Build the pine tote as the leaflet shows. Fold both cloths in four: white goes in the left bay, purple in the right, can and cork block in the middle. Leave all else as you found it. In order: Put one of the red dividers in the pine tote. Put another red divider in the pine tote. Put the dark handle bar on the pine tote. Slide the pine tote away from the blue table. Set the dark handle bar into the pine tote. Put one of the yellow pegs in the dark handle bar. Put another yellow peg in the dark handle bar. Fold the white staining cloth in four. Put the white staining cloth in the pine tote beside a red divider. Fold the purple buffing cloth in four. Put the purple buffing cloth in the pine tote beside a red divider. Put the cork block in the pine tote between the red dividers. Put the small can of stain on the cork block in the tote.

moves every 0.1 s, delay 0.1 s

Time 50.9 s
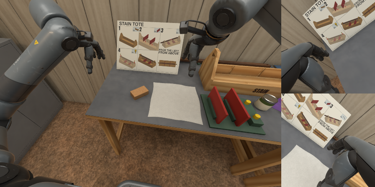C547 R547559343500600499515501599096t517487622i529606624m506607625r482607621e613546275 L451568361500600500484500401096t517513622i529394623m506393625r482393621e392572287 E509547

hold
E490499
E464497
E431495
E403493
E393492
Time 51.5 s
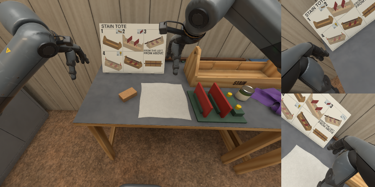C546 R519559351501600499492501600096t517487622i529606624m506607625r482607621e600546300 L422568346501600500507500400096t517513622i529394623m506393625r482393621e381573260 E496546

E403493
E432495
hold
hold
hold
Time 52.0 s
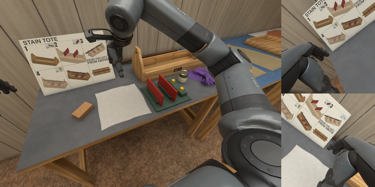C545 R476560349501600500458501591096t517487622i529606624m506607625r482607621e569547329 L386569311501600500541500409096t517513622i529394623m506393625r482393621e378573216 E475544

hold
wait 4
Lr501513502
Lr504545493
Lr505560469
Lr503546451
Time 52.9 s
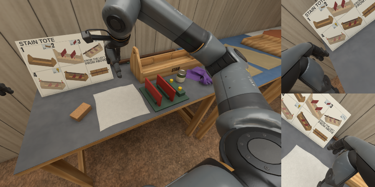C545 R475560349501600500457501590096t517487622i529606624m506607625r482607621e568547330 L386569310501600500542500409096t517513622i529394623m506393625r485427619e378573216 E475544

Lr501521456
Lr500505477
Lr500501491
hold
hold
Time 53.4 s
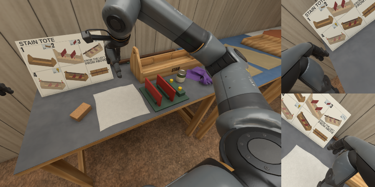C545 R475560349501600500457501590096t517487622i529606624m506607625r482607621e568547330 L386569310501600500542500409096t517513622i529394623m506393625r487460567e378573216 E475544

Rr501487501
Rr503461495
Rr505440469
Rr503451452
Rr501477454
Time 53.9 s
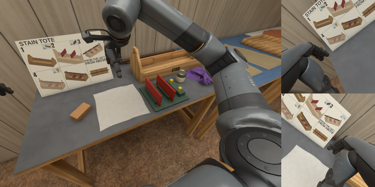C545 R475560349501600500457501590096t517487622i529606624m506607625r487545592e568547330 L386569310501600500542500409096t517513622i529394623m506393625r487460567e378573216 E475544

hold
Rr500500492
Rr500500498
R500498500 L500498500
R500495500e500495500 L500495500e500495500
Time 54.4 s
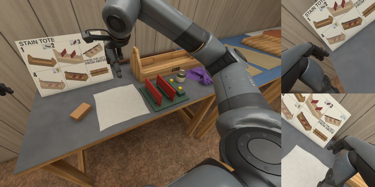C545 R475559349501600500457501590096t517487622i529606624m506607625r487540567e568547330 L386569310501600500542500409096t517513622i529394623m506393625r487460567e378573216 E475544

R500490500e500490500 L500490500e500490499
R500485499e501485500 L500485500e500485499
R500481499e500481500 L500481499e500481500
R500477500e500479500 L500477499e500479501
R501474500e499477500 L500474500e499477502
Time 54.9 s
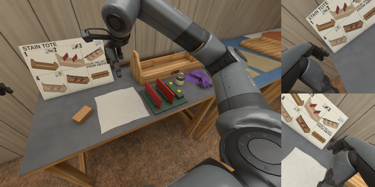C545 R475559349501600500457501590096t517487622i529606624m506607625r487540567e568546330 L386568310501600500542500409096t517513622i529394623m506393625r487460567e378573216 E475544

R500478500e500479500 L501478500e500479502
R500480500e500480500 L501479500e500480500
R500479500e500480500 L500479500e500479500
R500479500e500479500 L500479500e500479500
R500479500e500479500 L500479500e500479500
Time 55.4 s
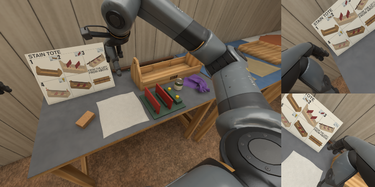C545 R475558349501600500457501590096t517487622i529606624m506607625r487540567e568546330 L386567310501600500542500409096t517513622i529394623m506393625r487460567e378572216 E475544

R500480500e500480500 L500480500e500480500
R500481500e500481500 L500481500e500481500
R500481500e500481500 L501482500e500481500
R500481500e500481500 L500481500e500481500
R501481499e501481500 L500481500e500481500
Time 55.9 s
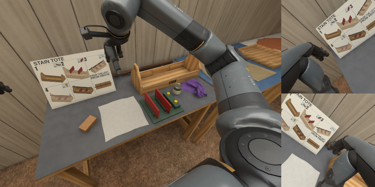C545 R475558349501600500457501590096t517487622i529606624m506607625r487540567e568546330 L386567310501600500542500409096t517513622i529394623m506393625r487460567e378572216 E475544

R501480499e500481500 L500480500e500481500
R500480500e500481500 L501480500e500481500
R500481500e500481500 L500481500e500481500
R500483500e500481500 L500482500e500482499
R500481500e500481500 L500481500e500481499
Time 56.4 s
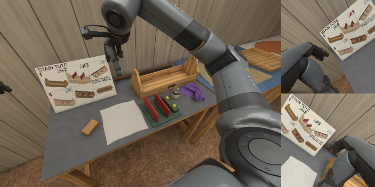C545 R475558349501600500457501590096t517487622i529606624m506607625r487540567e568546330 L386567310501600500542500409096t517513622i529394623m506393625r487460567e378572216 E475544

R500480500e500480500 L500480500e500480500
R500480500e500480500 L500481499e500481500
R500482500e500482500 L500482499e500482500
R500483500e500483500 L500482500e500482500
R500482500e500482500 L500481500e500481500
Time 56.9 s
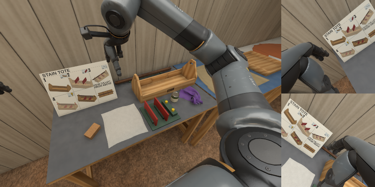C545 R475558349501600500457501590096t517487622i529606624m506607625r487540567e568546330 L386567310501600500542500409096t517513622i529394623m506393625r487460567e378572216 E475544

R500481500e500481500 L500481500e500481500
R500481499e500481500 L501482500e500482500
R500483499e501483500 L501484500e500483499
R501487500e502485500 L500487500e501485498
R500492500e502489500 L500492500e501490498
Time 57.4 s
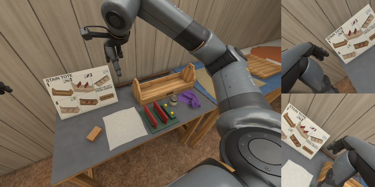C545 R475559349501600500457501590096t517487622i529606624m506607625r487540567e568547330 L386568310501600500542500409096t517513622i529394623m506393625r487460567e378573216 E475544

R500497500 L500497500
hold
hold
hold
hold
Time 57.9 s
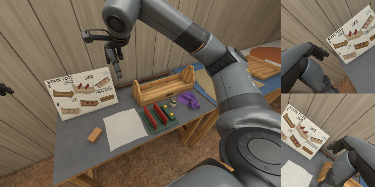C545 R475560349501600500457501590096t517487622i529606623m506607625r487540567e568547330 L386569310501600500542500409096t517513622i529394623m506393625r487460567e378573216 E475544

hold
R499500499
R497501498499499502500
R494502495497498504500
R491503492495497505500e503500499
R488504489494496507500e503499499
R486503486492495509500e503502499
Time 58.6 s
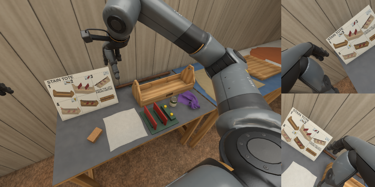C545 R472560346495600494454503589096t517487622i529606624m506607625r487540567e569547329 L386569310501600500542500409096t517513622i529394623m506393625r487460567e378573216 E475544

R483503482490494511500e504506499
R481502480489495513500e505506498
R479500478486495515500e504505498
R478496476484495517500e506506499
R478491475481496519500e506506498
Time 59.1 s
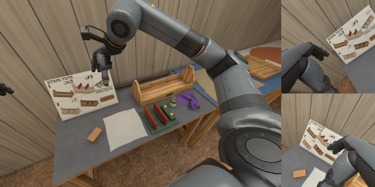C545 R461561335474592472444509582096t517487622i529606623m506607625r487540567e571550329 L386569310501600500542500409096t517513622i529394623m506393625r487460567e378573216 E475544

R478487474478498520500e506506498
R479481476476499522500e508507497
R481475481474501524500e510507496
R483469487471504525500e509508496
R485464496468507525500e509509496
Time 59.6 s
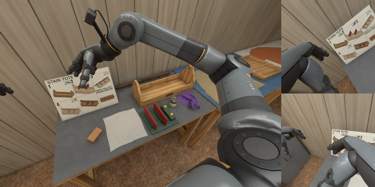C545 R449551321444556439437520575096t517487622i529606623m506607625r487540567e575553327 L386569310501600500542500409096t517513622i529394623m506393625r487460567e378574216 E475544

R489461507465509525500e508510496
R494461521463512525500e510510495
R499463536461516525500e509510495
R505469550460520524500e509507495
R512480564458523523500e510509494
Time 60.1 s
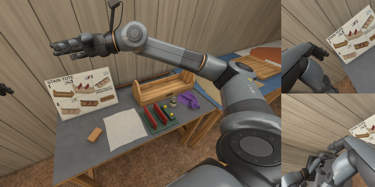C545 R444528331421481442440541569096t517487622i529606623m506607625r487540567e579558325 L386569310501600500542500409096t517513622i529394623m506393625r487460567e378574216 E475544

R520494576457526521500
R528509583457529519500e509508494
R536523581459531518500
R540534571461532515500
R540535553466531513500e506504496
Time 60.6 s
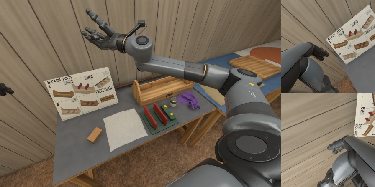C545 R457528375427435519452570553096t517487622i529606623m506607625r487540567e584562322 L386569310501600500542500409096t517513622i529394623m506393625r487460567e378573216 E475544

R537531534471529511500e501508498
R535528518473527509500e498511499
R537531512472526508500e499512498
R546545516467527508500e499515497
R555562524461528509500e500518495
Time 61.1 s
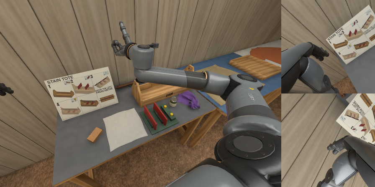C545 R479547393463454581460586531096t517487622i529606623m506607625r487540567e585567320 L386569310501600500542500409096t517513622i529394623m506393625r487460567e378574216 E475544

R558572526458526510500e502519493
R557575520458524511500e504516492
R553574509459522512500e504517491
R547569498461521512500e505516490
R541564488463519511500e505515490
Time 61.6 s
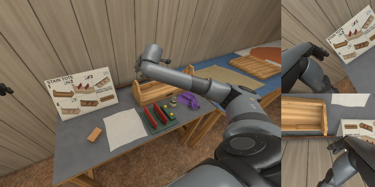C545 R509588403507525597447583483096t517487622i529606623m506607625r487540567e588577315 L386569310501600500542500409096t517513622i529394623m506393625r487460567e378573215 E475544

R536557480465517511500e505513490
R531550475466515511500e505513490
R525542472468513511500
R520534470471512510500
R516527470473510510500
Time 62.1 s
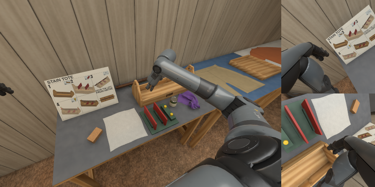C545 R527618390519579558424549457096t517487622i529606623m506607625r487540567e591583309 L386569310501600500542500409096t517513622i529394623m506393625r487460567e378573216 E475544

R513521471475508510500
R510516473478507509500
R508511476481507508500
R507508479483505507500
R506505482486504506500
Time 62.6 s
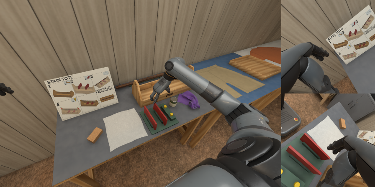C545 R533628374509598519412516455096t517487622i529606623m506607625r487540567e594587304 L386569310501600500542500409096t517513622i529394623m506393625r487460567e378573216 E475544

R504503485489503506500
R504502489491503505500
R503501492493502503500
R501500495496501502500
hold
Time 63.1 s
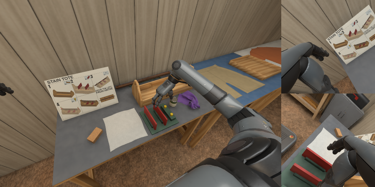C545 R534629367500600501410501457096t517487622i529606623m506607625r487540567e595588302 L386569310501600500542500409096t517513622i529394623m506393625r487460567e378573216 E475544

hold
R500501500t500501500 L503502500500501500500t500499500
R501505500t500506502i499494501m500494500 L516510504500508501500t500494502i499506501m500506500
R501509500t500511502i499489501m500488500 L530520507501515503500t500489502i499511501m500512500
R501511500t500514501i499489500m500488500 L538524509502518503500t500486501i499511500m500512500
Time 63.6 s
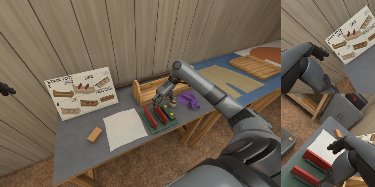C545 R535631367500600500409500458095t517491623i529602625m506603625r487540567e595589302 L390572312499600500534500406095t517509623i529399625m506397625r487460567e379576216 E475544

R500511499t500511500i499488500m500488500 L539525510501519503500t500489500i499512500m500512500
R500510499t500509499i499488500m500488500 L538525509501519503500t500491499i499512500m500512500
R500510500t500511500i499487500m500488500 L538525509501519502500t500489500i499513500m500512500
R500510500t500514500i499488500m500488500 L537525509501519502500t500486500i499512500m500512500
R500510500499500499500t500512500i499490500m500488500 L537525509502519503500t500488500i499510500m500512500
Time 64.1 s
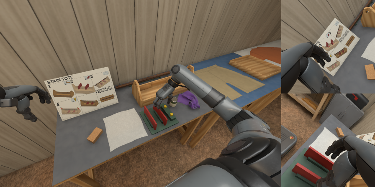C545 R535636367500600500409500458056t517510624i527581625m506583625r487540567e594591301 L411586317494600504500504400056t517491624i527419625m506417625r487460567e381582218 E475544

R500509500t500509500i500495500m500495500 L538525509502519503500t500491500i500505500m500505500
R500508500t500502500i500497500m500496500 L538525509501519502500t500498500i500503500m500504500
R500508500t500502500m500498500 L537525509501518502500t500498500
R500508499t500506499i500495500m500495499r500500499 L537525509501518503500t500494499i500505500m500505499r500500499
R500508499t500501500i500499500m500499500r500500499 L537525509502519503500t500499500i500501500m500501500r500499500
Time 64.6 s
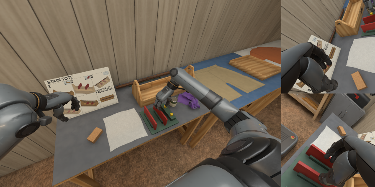C545 R535641367501600499409500458037t517520624i526573625m506573625r487540567e593592301 L431600322490599509465505406037t517480624i526427625m506427625r487460567e385588225 E475544

R500508500r500499500 L537524509502519502500
R500508500i500502500r500500501 L537525509501518502500i500498500
R500508500 L537525509501518503500
R500508500 L536524509501519503500r500501500
R500508500 L537524509502519502500
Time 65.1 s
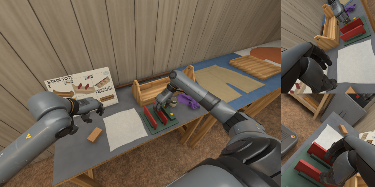C545 R535646367501600499409500458036t517521624i526573625m506573625r487540567e592593301 L452613328488598515435503424036t517480624i526427625m506427625r487459567e391592235 E475544

R500508500 L537525509502519502500
R500507499 L536525509501518503500
R500504499 L536525509501518503500
L534523508501517502500
L522514505501511501500
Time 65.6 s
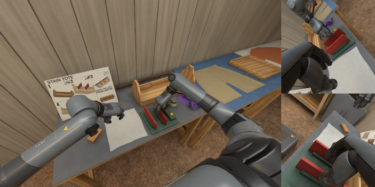C545 R535649367501600499409500458036t517521624i526573625m506573625r487540567e591594301 L472627333489597521412500452036t517480624i526427625m506427625r487460567e399595247 E475544

hold
hold
hold
hold
R499513509t500504500i500497500m500497500
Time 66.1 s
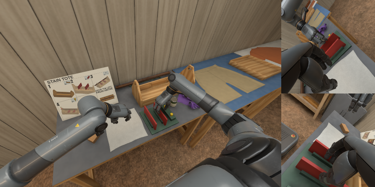C545 R535649367501600499409501458036t517520624i526573625m506573625r487540567e591594301 L475629334490597522409500457036t517480624i526427625m506427625r487460567e400595248 E475544

R498525515500499501500t500505499i500498499m500498499r500500499
R497526512t501517496i499492498m500492497r500500497
R498522506t500503500i500499500m500498500r500500499
R500519501t501511497i500495499m500495499r500500499
R500517499t499493502i500502501m500502502r500500502
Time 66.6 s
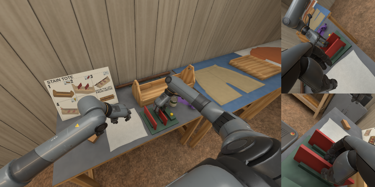C545 R534661371500600499410500457021t517531622i525568624m506567623r487540565e584597304 L475629334490597522410500457036t517480624i526427625m506427625r487460567e400595247 E475544

R500511499m500502501
hold
hold
hold
Rt500504500i500498500m500497500
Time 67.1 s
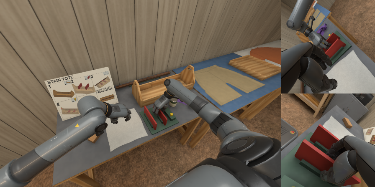C545 R533663372500600501410500457027t516525624i526569624m506569624r487540565e583598305 L475629334490597522410500457036t517480624i526427625m506427625r487460567e400595248 E475544

Rt500506500i500496500m500495500r500500502
Rt500506500i500496500
Rt500505500i500496500m500495500
Rt500505500i500496500m500495500
Rt500505500i500496500m500495500
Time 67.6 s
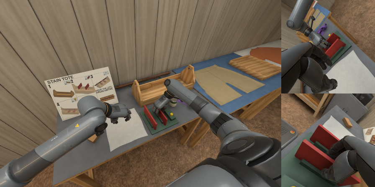C545 R533663372499600501410500457015t517532624i525564624m506563625r487540565e583598305 L475629334490597522410500457036t517480624i526427625m506427625r487460567e400595248 E475544

Rt500505500i500496500m500495500
Rt500503500i500496500m500495500
Rt500500499i500495500m500495500
Ri500495500m500500499
Ri500497500m500501499
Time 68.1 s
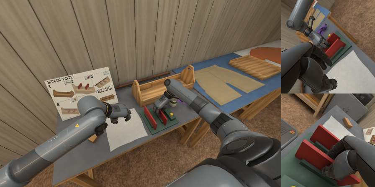C545 R533663372499600501410500457007t516535624i524558625m506557625r487540565e583598305 L475629334490597522410500457036t517480624i526427625m506427625r487460567e400595248 E475544

Rt502516495i500495497m500492496r500500501
Rt504529488i499488494m500485493r500501498
Rt506538481i499482491m500481490r500500497
Rr500500497
Ri499484493r500500497
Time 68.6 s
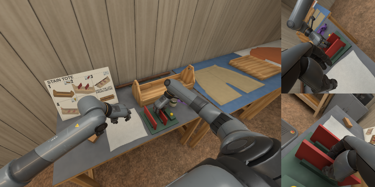C545 R533664372500600500410500457003t516537623i524556624m506556624r487541562e583598304 L475629334490597522410500457036t517480624i526427625m506427625r487460567e400595248 E475544

R501501500i499483493r500500497
R501492500
R501481500r500501498
R500468501
R502460500
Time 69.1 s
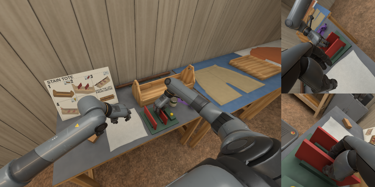C545 R534658371500600500410500457002t516538623i524557624m506557624r487541558e585596304 L475629334490597522410500457036t517480624i526427625m506427625r487460567e400595247 E475544

R510456499500502499500t506535482i499482492r500501498
R521457499500503499500 L503500502
R530461499500504500500 L517503512502500501500
R535465498499505501500 L532505522504500502500
R537466499499505501500 L539506527505500502500
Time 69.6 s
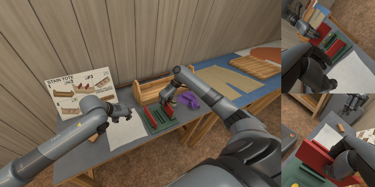C545 R544636371501600500408501461002t516538623i524557624m506557624r486543556e597588301 L480630337489596524410500457036t517480624i526427625m506427625r487460567e406596253 E475544

R538466499500505500500 L540506528505500502500
R537465498500505500500 L539506528505500502500
R536465498500505500500 L539506527505500502500
R536465498499504500500 L539506527505500501500
R534468499499504499500 L539507527505500501500
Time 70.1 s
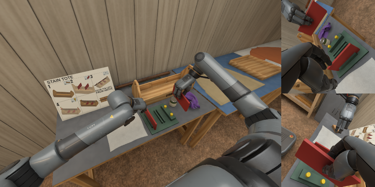C545 R564617370500600500405500470002t516538623i524557624m506557624r486543556e606579296 L501633352485594531410500457036t517480624i526427625m506427625r487460567e425595267 E475544

R521480500 L536512525505500502500
R507493500500501500500 L530519521
L517527513502501500500
L506530505502501500500e511503499
L500521500e502502499
